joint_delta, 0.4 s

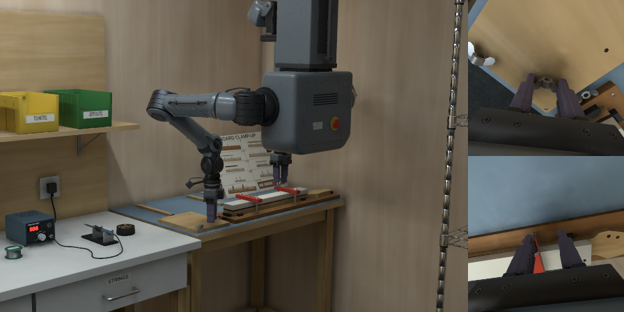R joints 98 62 -120 101 -67 0 -52, 449 -396 999, 0 0 -100, -1 -100 0, 39. L joints 91 19 -126 111 -56 -10 35, 364 97 930, 0 0 -100, 60 -80 0, 38. Torso joints 784. Base. Camera -1492 1839 1588, 70 -70 -16, -71 -71 1

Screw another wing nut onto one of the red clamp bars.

R503555500577490464516499 L500500500500500500500490 B500500500
